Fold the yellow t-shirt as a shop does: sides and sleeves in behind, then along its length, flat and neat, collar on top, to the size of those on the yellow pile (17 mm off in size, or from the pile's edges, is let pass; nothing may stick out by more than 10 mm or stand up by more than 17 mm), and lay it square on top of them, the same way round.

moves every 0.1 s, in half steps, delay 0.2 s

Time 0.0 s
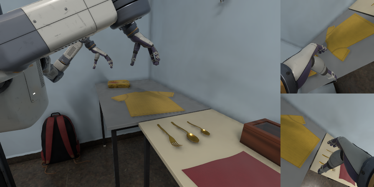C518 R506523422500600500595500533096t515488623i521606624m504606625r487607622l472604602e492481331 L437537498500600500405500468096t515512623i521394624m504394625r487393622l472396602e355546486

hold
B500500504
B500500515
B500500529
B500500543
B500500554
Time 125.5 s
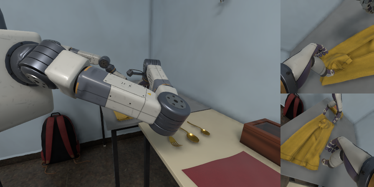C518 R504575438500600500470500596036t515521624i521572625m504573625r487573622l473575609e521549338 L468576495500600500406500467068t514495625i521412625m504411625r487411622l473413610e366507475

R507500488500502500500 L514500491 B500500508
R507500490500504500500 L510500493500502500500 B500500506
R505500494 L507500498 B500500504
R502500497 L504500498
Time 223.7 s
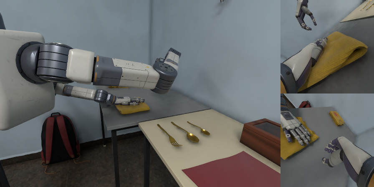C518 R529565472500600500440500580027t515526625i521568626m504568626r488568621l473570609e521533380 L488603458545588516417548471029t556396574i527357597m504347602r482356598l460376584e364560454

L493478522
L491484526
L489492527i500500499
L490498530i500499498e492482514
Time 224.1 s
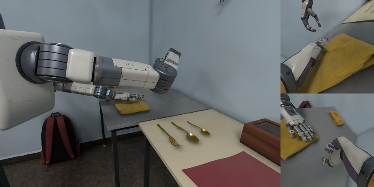C518 R529565472500600500440500580027t515526625i521568626m504568626r488568621l473570609e521533380 L486597463545588516417548471030t556396574i527356597m504347602r482355598l460376584e362555458

L491506528i500499499
L491514528i500500501
L492520524
L493526520
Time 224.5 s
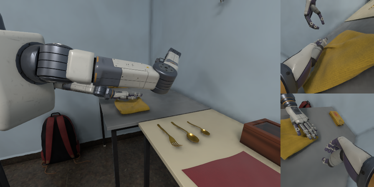C518 R529565472500600500440500580027t515526625i521568626m504568626r488568621l473570609e522533380 L484598469545588516417548471030t556396574i527355595m504347602r482355598l460376584e361553460

L495530514
L497530510
L498530506
L499528502
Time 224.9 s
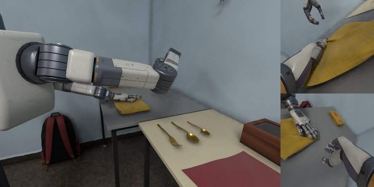C518 R529565472500600500440500580027t515526625i521568626m504568626r488568621l473570609e522533380 L483603472545588516417548471029t556396574i527356597m504347602r482355598l460376584e360555459

L500518500
hold
Li500501500
Li500500499
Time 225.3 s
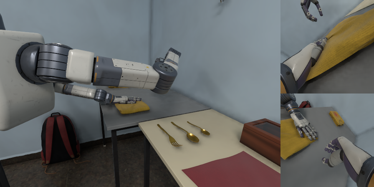C518 R529565472500600500440500580027t515526625i521568626m504568626r488568621l473570609e522533380 L483607473546588515417548471029t556396574i527356597m504347602r482355598l460376584e360558457

hold
L499502502t499500501
L499490502
L499476502t500500501i500501501
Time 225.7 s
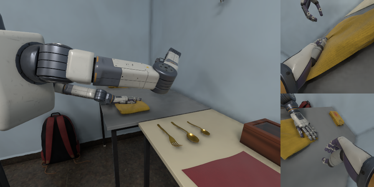C518 R529565472500600500440500580027t515526625i521568626m504568626r488568621l473570609e522533380 L483607473546588515417548471030t556396574i527356596m504347602r482355598l460376584e360558457

L499462502t501501500
L498452499
L497446498t499499500e496458522
L497444498t498499500
